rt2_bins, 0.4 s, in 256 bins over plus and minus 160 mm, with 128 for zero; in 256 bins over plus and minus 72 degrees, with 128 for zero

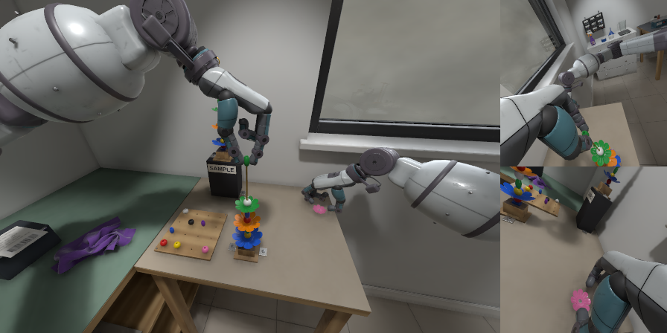R 776 -168 818, 0 0 -100, 42 91 0, 28, tips 24 25 133, 24 92 135, 9 54 93. L 571 74 1111, -13 -5 -99, -38 93 1, 0, tips 22 -42 153, 25 -70 155, 8 -56 79. Base. Head 10 30. Camera 263 15 1267, 85 15 -50, 17 -99 0

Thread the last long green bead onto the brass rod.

0 128 128 128 128 128 128 195 128 128 128 128 128 128 128 128 128 129 128 80 125 135 128 255 128 128 128 128 128 128 128 128 128 128 128 128 128 128
